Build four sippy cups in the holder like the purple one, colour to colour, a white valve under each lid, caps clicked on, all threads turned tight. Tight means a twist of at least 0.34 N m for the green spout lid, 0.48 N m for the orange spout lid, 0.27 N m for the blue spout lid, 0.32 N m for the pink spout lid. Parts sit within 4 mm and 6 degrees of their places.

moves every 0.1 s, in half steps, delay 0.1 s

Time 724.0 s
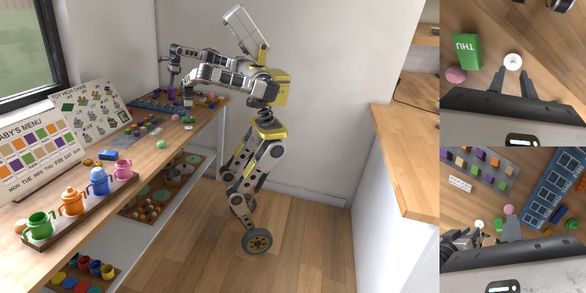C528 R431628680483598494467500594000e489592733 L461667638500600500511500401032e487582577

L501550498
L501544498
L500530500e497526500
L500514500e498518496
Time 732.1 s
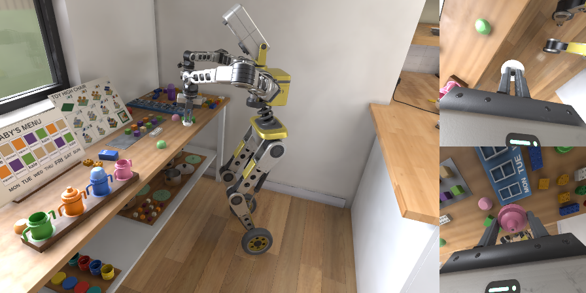C528 R455640694494600501546502589058e508594746 L467635565491599508599509506011e523563513

R491488394499486502500
R491490394499486502500
R492490397502488501500
R494490404502488501500
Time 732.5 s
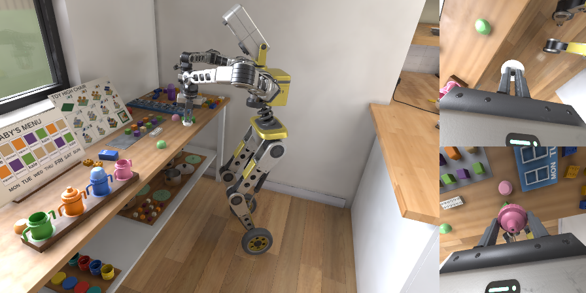C528 R453637671492600500537503593058e490593734 L467635565491599508599509506011e523564513

R495494425499490502500
R497496449499494502500
R499498476
R499498492e498492499
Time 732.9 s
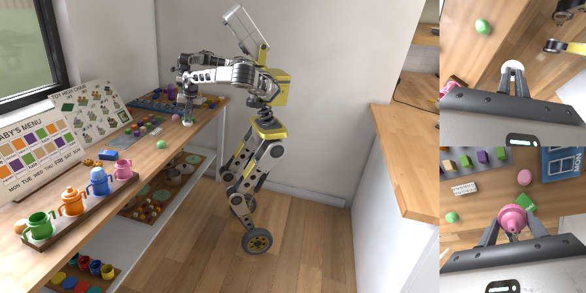C528 R452636653491600500530502595058e479592720 L467635565491599508599509506011e523564513

R500500500
hold
hold
hold
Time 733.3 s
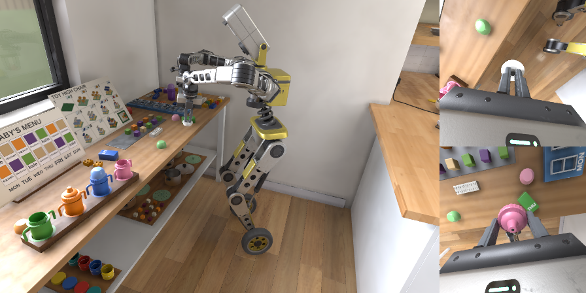C528 R452636653491600500531503595058e479591720 L467635565491599508599509506011e523564513

B497500504
B490500514
B480500527
B470499541
R502498497 L504498498 B462498553
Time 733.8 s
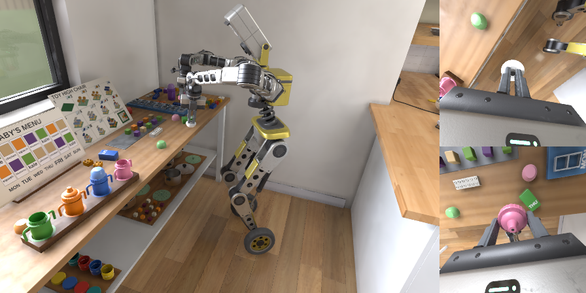C528 R454636649491600500527502596058e480592718 L474636562491599508599508510011e532564512

B456497562
R501498498 B451497568
B449497571
B449497571
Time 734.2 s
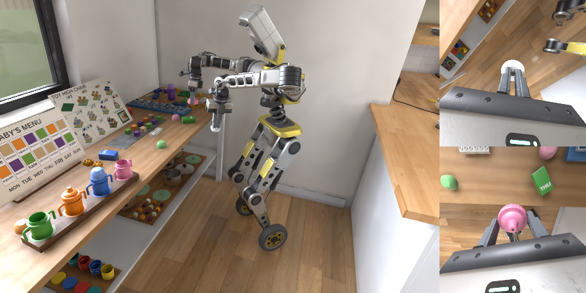C528 R471636633491600498508502600058e482592705 L506635551489599506596509528011e572564513

L500500500 B452497567
B456497561
B463498552
B471498541
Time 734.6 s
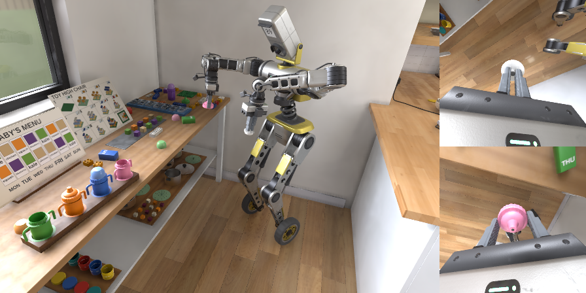C528 R493635620492600497488502599058e489591693 L544635547488599504588509547011e617564523

R497502500 B481499527
L494500501 B491500513
R496502502 B502500505
B512500505
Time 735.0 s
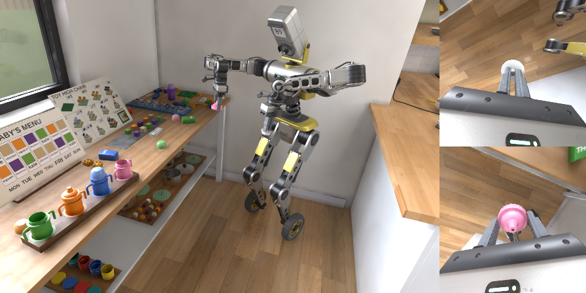C528 R502635616492600496479503598058e492591688 L560635548488599502583509555011e635564531

B521500511
B530501517
B539501523
R500500497 B547501527
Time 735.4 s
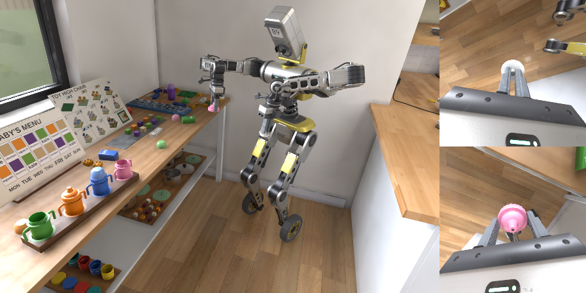C528 R496635605492600495475503597058e480592673 L556635539488599502581509558011e630564523

B553502531
L501502498 B558502534
B563502536
B566502537
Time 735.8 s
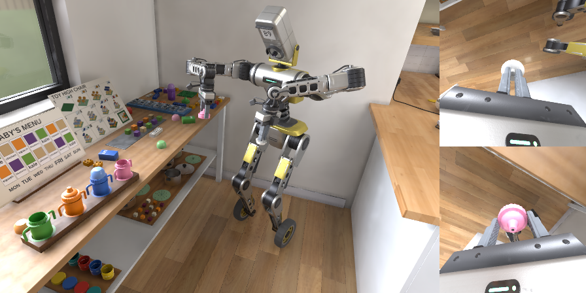C528 R484635581493600495467503594058e465591651 L550635520488599501576509565011e626564513

B567502538
R501500498 L500500500 B566503538
B565503538
B562502536
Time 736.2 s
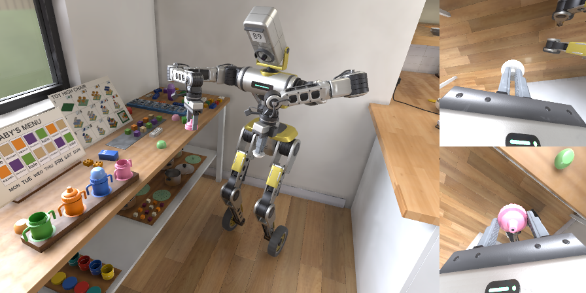C528 R471636546493600494456502590058e444591614 L544635494488599499568509573011e621564495

B558501533
B552501529
B545502526
B537501522
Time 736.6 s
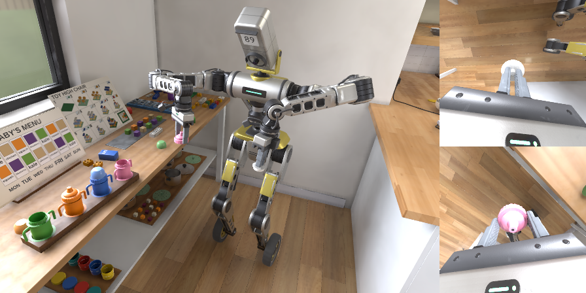C528 R464636514494600494447502585058e430591579 L541635470488599498560509580011e617564479

B528500517
R499500504 L499498502 B519500511
B509500505
B503500498
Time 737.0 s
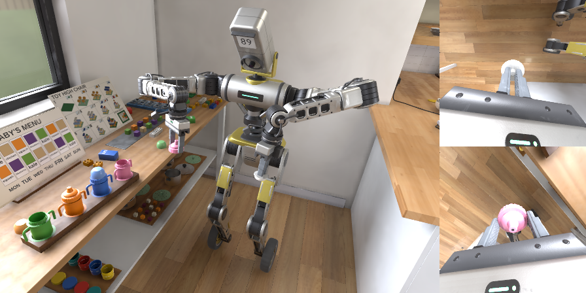C528 R461636497495600493442502581058e424592559 L541635457488599498555509583011e616564471

B504500487
L499500502 B509500474
B514500462
R497500500 B518499452
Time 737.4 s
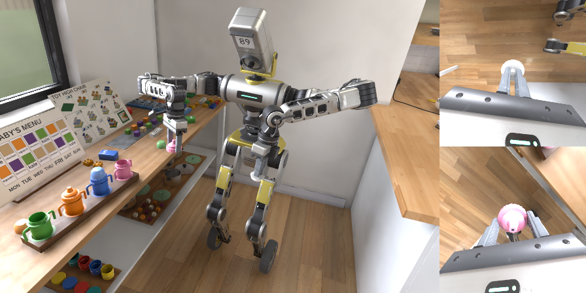C528 R458635499494600493445503584058e422592563 L536635456488599498558509581011e612564466

L497500500 B521499442
B524499435
B525498430
B526498426
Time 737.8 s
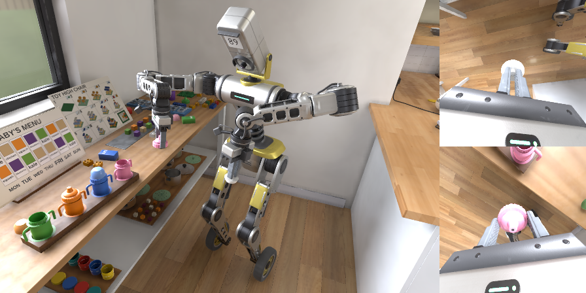C528 R442635509493600494460503592058e418592578 L511635452488599500571509570011e588564450

R499500502 B527498425
B526498427
B525498430
B523499435
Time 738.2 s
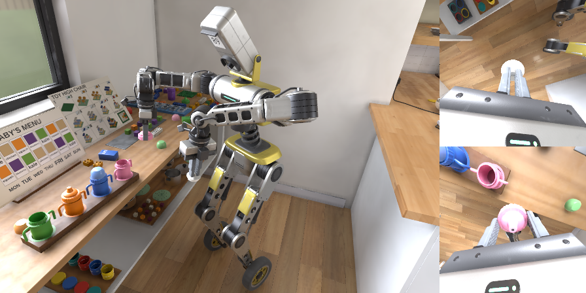C528 R424636525492600496482503598058e417592597 L478635454488599503585508552011e552564434

B520499443
B517499453
B513500463
B509500475
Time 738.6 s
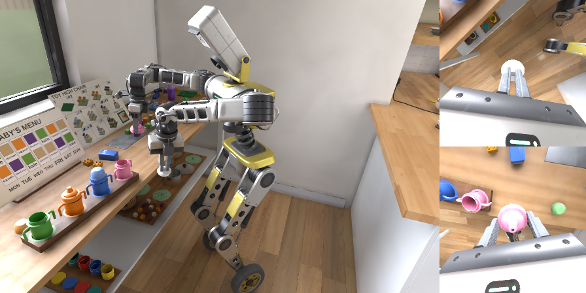C528 R413636540491600497500503600058e419592613 L454635461489599505593509535011e523564428

R501500498 B504500487
R501500498 L504500498
hold
hold
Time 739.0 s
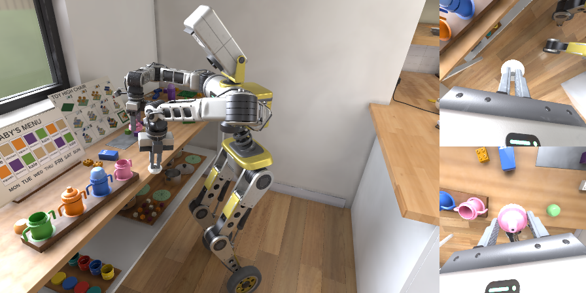C528 R410636545491600498505503600058e420592617 L447635464489599505595509531011e515564427

hold
L498500503500498500500
L483498515501486498500
L467498530500474497500
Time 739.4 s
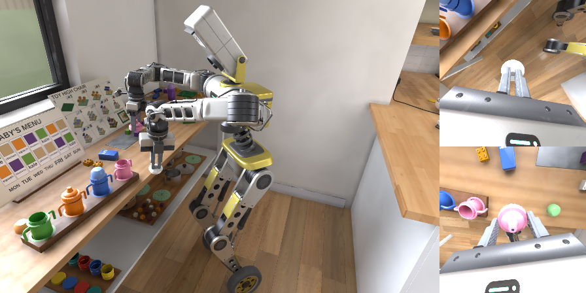C528 R410636544491600498505502600058e420592617 L447635464489599505594509533011e514563428

L450498545501460496500
L438498556501448496500e421478555
L432502561501444496500e415480566
L431506563501442496500e417490570
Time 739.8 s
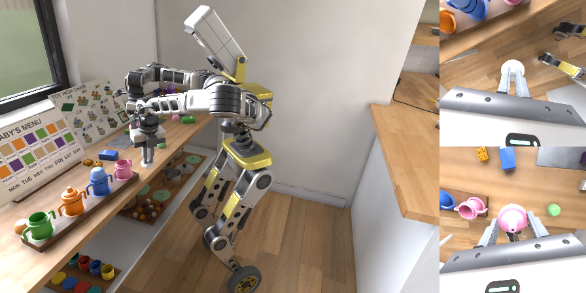C528 R410636544491600498505502600058e420592617 L437635473491600503582506558011e502560436

L432510564502442494500e419502574
L432514564502442494500e426510574
L431518563501442496500e431518578
L432522561501442496500e436528579
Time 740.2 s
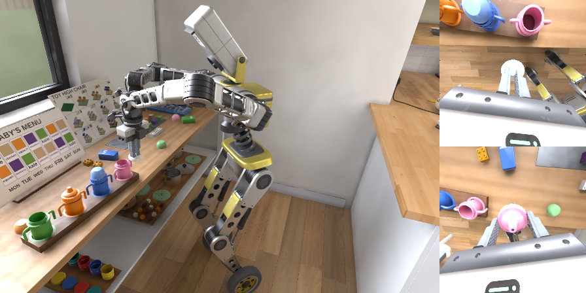C528 R410636544491600498505502600058e420591617 L422637487495600500549502587011e484560452

L435524561501444496500e441536581
L437524557502448497500
L451522546501458498500
L467516530501472498500e476540537
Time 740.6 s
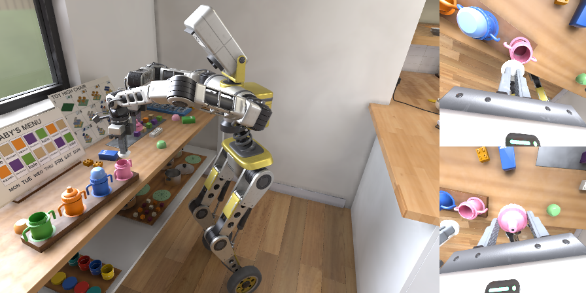C528 R410636544491600498505502600058e420592617 L407642500500600500508500600011e470568470

L485508513500486500500e487528513
L495502503e496510502
hold
hold
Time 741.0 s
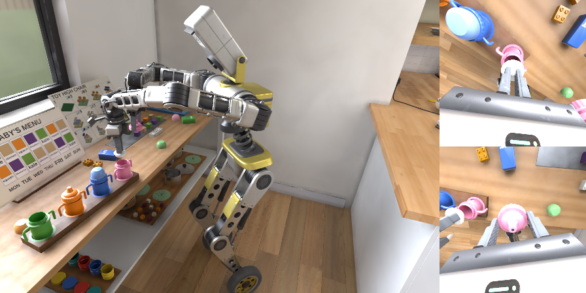C528 R410636544491600498505503600058e420591617 L403645505500600500495500600011e467574475

hold
L501520498
L504538498
L503542500
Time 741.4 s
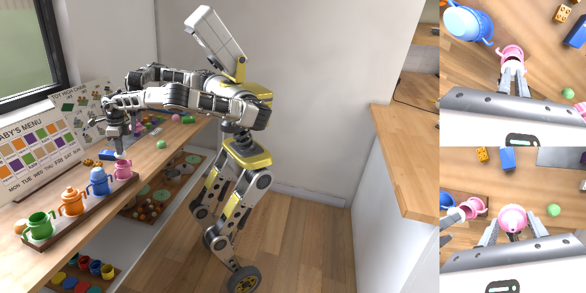C528 R410636544491600498505503600058e420592617 L403648505500600500495500600011e467575475

L500538500
L500532500
L500524500
hold
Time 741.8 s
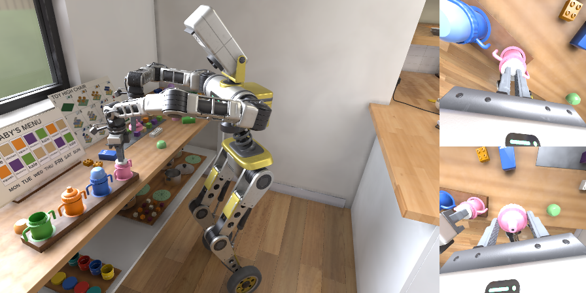C528 R410636544491600498505502600058e420592617 L403656504500600500495500600011e466580474

L500502500500500500516e498510496
hold
hold
L500500500
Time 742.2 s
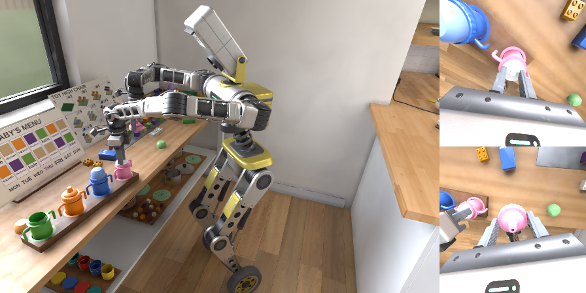C528 R410636544491600498505503600058e420592617 L404656505500600500495500600027e466581474

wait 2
R499500492500486500500 L500476500500500500540
R500500484502472501500 L500454500503496500500
R500500477503458500500 L506452499512482497500
R498500473503448500500 L512462501522470494500
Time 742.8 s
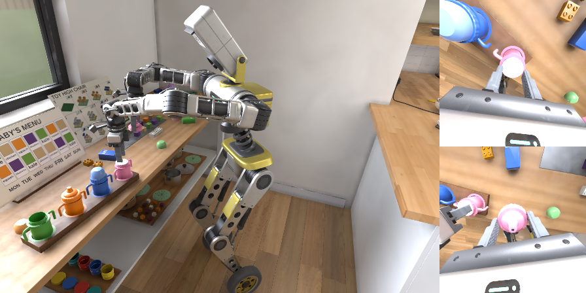C528 R410636542491600497490502600058e419592614 L404650505500600502492498600067e467578471

R496500469502444501500 L514482501528460494500
R496500469502444501500 L514500501532456495500e518502448
R498502470503442500500 L513508503533454493500
R498504470503442500500 L513508503533454493500
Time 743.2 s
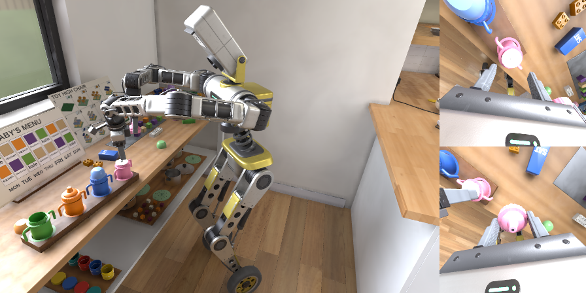C528 R410636535493600496450500587058e417592608 L407647505500597524462478590067e471578461

R498502470502442501500 L512508501533456493500
R499502472503442502500e496496476 L511508499532456495500
R498504473503442502500e497494472 L512508501532454495500
R497504472502442501500e497498475 L510506500533454493500e534518450
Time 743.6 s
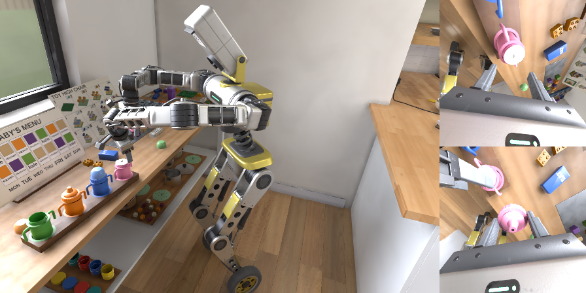C528 R409636529494600495417498556058e416592602 L409649505492588547433461563067e477582448

R497502472503442500500 L510506497533456493500e534518453
R498504473503442500500 L510504497532456495500
R501508473502442501500 L510508497532454495500e544534451
R498506473502442501500 L508506496533454493500e542534456
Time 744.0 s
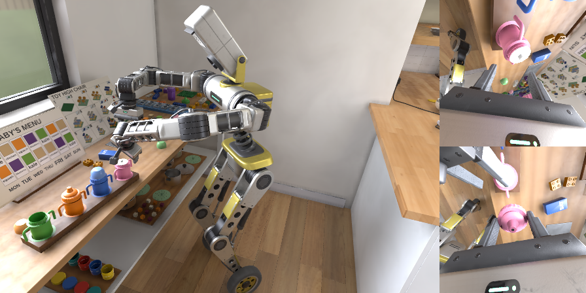C528 R409637523497600495401497515058e416593596 L411650505477575562415453525067e486587437

R497506472503442500500 L509504495533456493500
R498506473503440500500 L509504495532456495500
R498508473503440502500 L508506493532454495500
R498508473503442502500 L508506493532454495500
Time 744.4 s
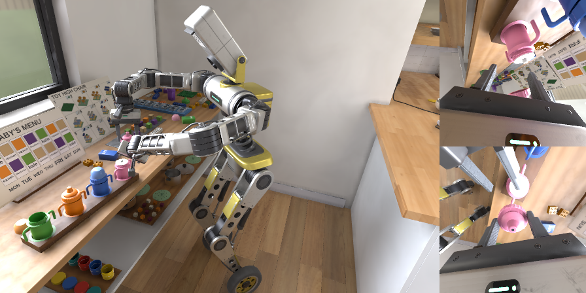C528 R408639517499600496405497470058e416593589 L413651504457560568412456482067e495592430

R499508472502442501500 L506506492532456495500
R498510470502442501500 L507506491533456493500
R497510472502442501500e505496468 L507506491533454493500e512508491
R497510472503442500500 L507506491532454495500e511506493
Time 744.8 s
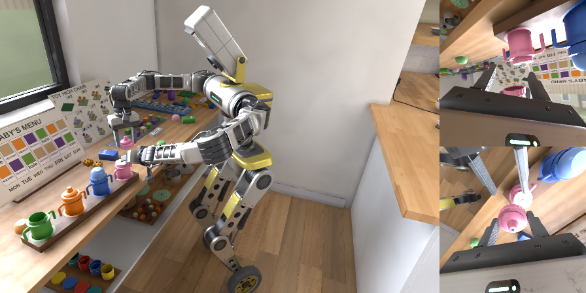C528 R408641511499600497423497436058e416594584 L415652502439547564421468448067e499594427

R497510472502444501500 L509506489532454495500e509514495
R498512473502448501500 L508512486531456493500
R499510479502460501500 L504522488529458495500
R498506486502472501500 L499534492527464495500
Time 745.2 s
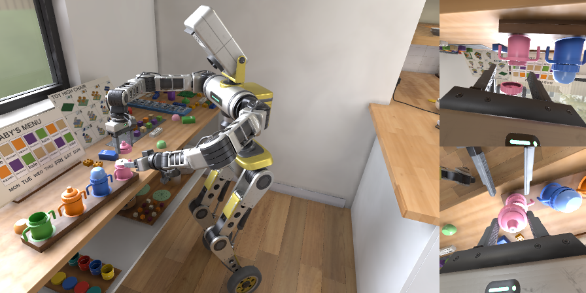C528 R407643505500600499460499408058e418594576 L417655499419536547447491416067e501600426

R498502493500486500500 L496540499515478497500
R500500497500496500500 L492536504506492499500
R500500500 L495522503
L498508499
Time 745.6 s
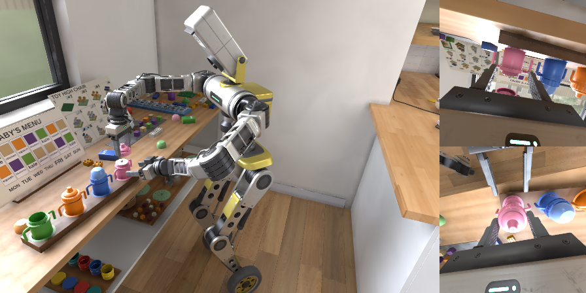C528 R407644503500600499469499405058e418594575 L416662499414533539459501409067e501608428

hold
L500500500
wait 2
R493516502 L481504511499498502500
R486532505502500501500 L462510519
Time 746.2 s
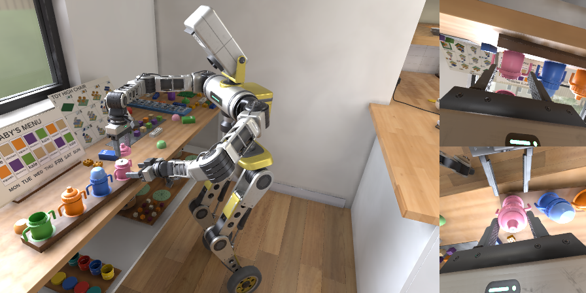C528 R407644503500600499469499405058e418595575 L415663499414533539459500409067e499609429

R481542508 L456514521
R484542508 L458514518
R491536505500500503500 L464514517e469510527
R496528502 L469512514e474506523
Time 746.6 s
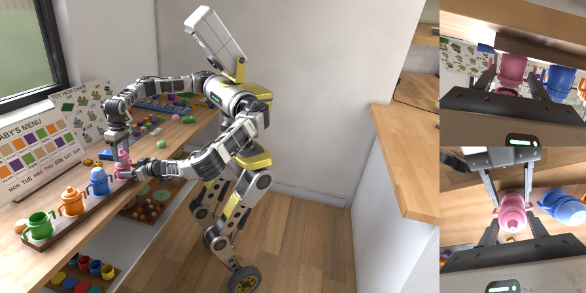C528 R404652505499600500469500405058e418599575 L407666503413532538460500408067e493612433

R500522500 L482506506
R501516498
R500510500
hold
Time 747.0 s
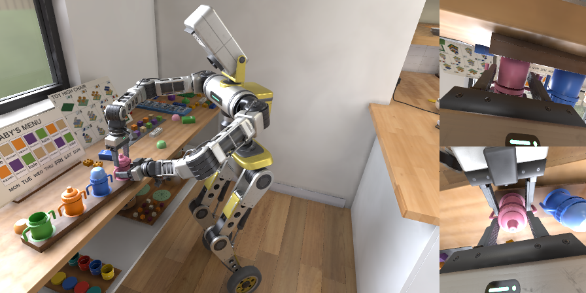C528 R403657505498600500469500405059e418601575 L403667505413533538460500408067e490612436

hold
L500500500500500500460
L500500500500500500460
L500500500500500500460
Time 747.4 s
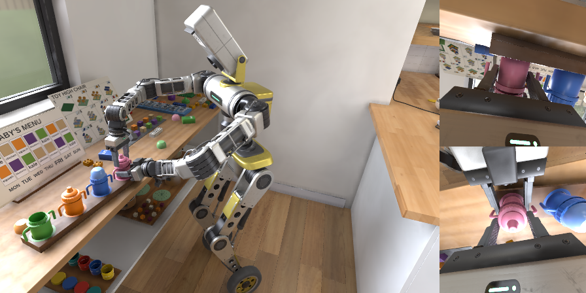C528 R403657505498600500469500405058e418601575 L403667505413533538460500408057e490612436

L500500500500500500490
L500500500500500500490
L500500500500500500490
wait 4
R500504500498544499500
R500504500498588499500e500500500
R500504500498604499500
